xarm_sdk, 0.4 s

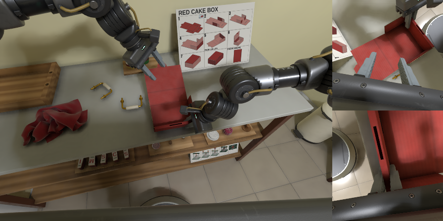R 454 -105 31, 26 35 -90, 93 16 33, 11. L 565 11 222, 3 -48 -88, -75 57 -34, 50. Base. Camera 123 -3 588, 59 -2 -81, -4 -100 0
right.set_servo_cartesian([454.4, -104.6, 31.0, 160.2, -16.7, 105.4])
right.set_gripper_position(86)
left.set_servo_cartesian([564.6, 11.2, 222.0, -158.7, -20.0, -134.9])
left.set_gripper_position(389)
base.move(0.0, 0.0, 0.0)

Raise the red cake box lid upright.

right.set_servo_cartesian([445.5, -105.3, 32.4, 140.4, -13.8, 110.8])
right.set_gripper_position(56)
left.set_servo_cartesian([616.6, 5.1, 264.7, -167.6, -24.3, -100.3])
